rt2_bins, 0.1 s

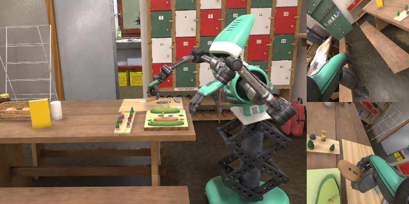R 560 -309 109, -1 0 -100, 77 -64 -1, 45, tips 15 17 124, 21 78 125, 4 77 125, -13 75 122, -28 73 109. L 374 544 285, -1 0 -100, -100 0 1, 96, tips 15 12 123, 21 -106 124, 4 -106 125, -13 -107 122, -28 -104 102. Base. Camera 626 1753 693, -3 -96 -29, -100 4 -3

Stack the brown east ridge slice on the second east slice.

0 128 131 131 128 128 150 174 128 128 128 128 128 128 128 128 128 128 128 128 128 128 128 128 128 128 128 128 128 0 128 128 128 128 128 128 128 128 128 128 128 128 128 128 128 128 128 128
